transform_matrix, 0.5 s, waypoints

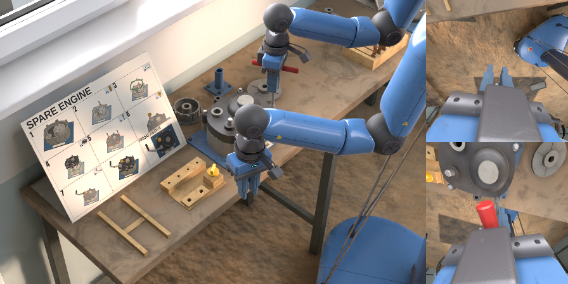R 454 -30 200, 0 0 -100, -8 -100 0, 10. L 441 355 187, 0 0 -100, -74 -67 0, 19. Base. Camera 245 1430 1402, 18 -70 -70, -97 -25 0
right matrix: 0.997 -0.076 -0.003 0.454 -0.076 -0.997 0.003 -0.030 -0.003 -0.003 -1.000 0.200; gripper: 0.010
left matrix: 0.674 -0.739 -0.002 0.441 -0.739 -0.674 0.002 0.355 -0.002 0.000 -1.000 0.187; gripper: 0.019
base: 0.000 0.000 0.000

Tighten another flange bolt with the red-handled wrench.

right matrix: 0.409 -0.913 -0.001 0.453 -0.913 -0.409 0.000 -0.033 0.000 0.001 -1.000 0.199; gripper: 0.000
